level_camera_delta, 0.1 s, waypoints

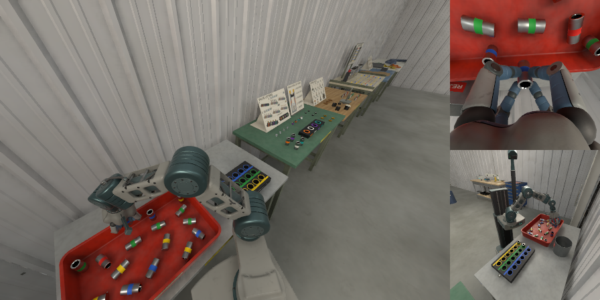R -427 628 319, -30 94 20, -95 -31 2, 26, tips 0 -23 156, 22 0 156, 0 23 156, -23 0 156. Base. Camera 1561, 0 63 78, 100 0 0

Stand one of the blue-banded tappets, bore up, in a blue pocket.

R504498502500500500485t500511495i482500491m500482491r519500490 B500500500
